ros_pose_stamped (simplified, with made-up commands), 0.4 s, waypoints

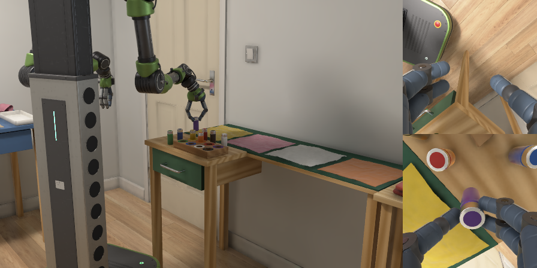R 533 -218 891, 0 0 -100, -57 82 0, 17, tips 0 -17 145, 12 18 147, -12 17 147. L 360 200 953, 0 0 -100, 94 34 0, 45, tips 0 32 146, 12 -30 147, -12 -30 147. Base. Camera -1338 -1252 1337, 86 46 -24, 47 -88 0
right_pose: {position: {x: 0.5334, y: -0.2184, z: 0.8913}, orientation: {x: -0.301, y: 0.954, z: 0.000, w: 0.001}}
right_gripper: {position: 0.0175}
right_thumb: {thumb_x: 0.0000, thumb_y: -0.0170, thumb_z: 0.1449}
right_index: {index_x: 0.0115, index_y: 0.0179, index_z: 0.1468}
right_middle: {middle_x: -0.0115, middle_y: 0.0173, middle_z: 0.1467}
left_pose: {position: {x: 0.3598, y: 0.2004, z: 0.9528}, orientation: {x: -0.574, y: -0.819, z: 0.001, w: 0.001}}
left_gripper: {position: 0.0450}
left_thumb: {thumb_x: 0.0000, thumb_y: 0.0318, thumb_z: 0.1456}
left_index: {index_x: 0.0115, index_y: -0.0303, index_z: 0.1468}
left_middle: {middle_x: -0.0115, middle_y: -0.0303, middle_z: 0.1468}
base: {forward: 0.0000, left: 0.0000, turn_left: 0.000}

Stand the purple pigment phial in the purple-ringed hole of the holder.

right_pose: {position: {x: 0.5134, y: -0.2423, z: 0.9419}, orientation: {x: -0.301, y: 0.954, z: 0.000, w: 0.000}}
right_gripper: {position: 0.0031}
right_thumb: {thumb_x: 0.0000, thumb_y: -0.0046, thumb_z: 0.1400}
right_index: {index_x: 0.0115, index_y: 0.0078, index_z: 0.1435}
right_middle: {middle_x: -0.0115, middle_y: 0.0063, middle_z: 0.1427}
left_pose: {position: {x: 0.3598, y: 0.2003, z: 0.9528}, orientation: {x: -0.574, y: -0.819, z: 0.000, w: 0.001}}
left_gripper: {position: 0.0457}
left_thumb: {thumb_x: 0.0000, thumb_y: 0.0322, thumb_z: 0.1460}
left_index: {index_x: 0.0115, index_y: -0.0307, index_z: 0.1468}
left_middle: {middle_x: -0.0115, middle_y: -0.0307, middle_z: 0.1468}
